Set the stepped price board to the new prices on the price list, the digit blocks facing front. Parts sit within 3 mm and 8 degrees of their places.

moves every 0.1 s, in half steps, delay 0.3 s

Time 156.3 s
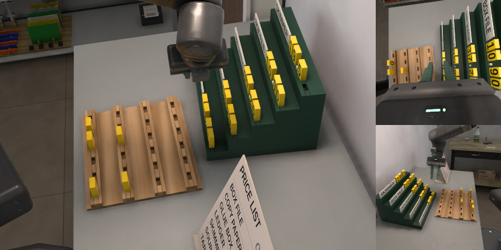C545 R488677464494586551599500512026e420569436

R380548504465496497500
R383548502466496495500
R387548502470496496500
R396548502474496495500
R408546503480498497500
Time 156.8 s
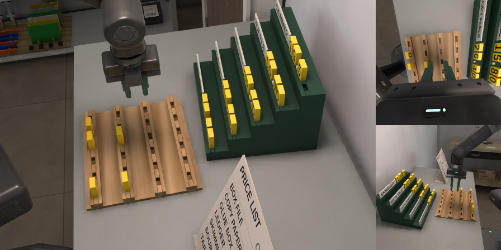C545 R455690465497598520599500516026e401560444

R420542505488498498500
R442538503494500500500
R461532502
R481524500500500500500
R494516500
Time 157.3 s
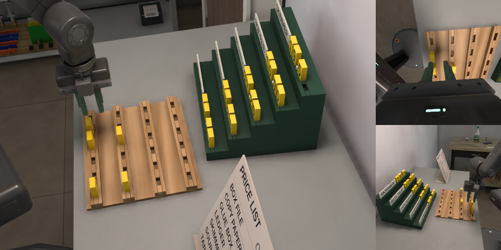C545 R430702466500600501598500519026e393559454

R498510499500500500500
hold
hold
hold
hold
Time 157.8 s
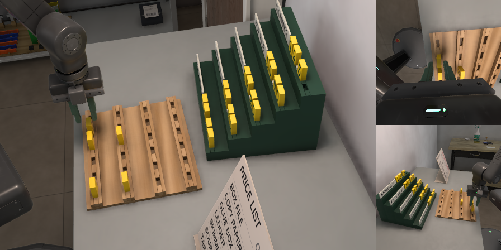C545 R426708466500600500598500519026e396562460

R501498498
hold
R501500498
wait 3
R500508500
R500518500
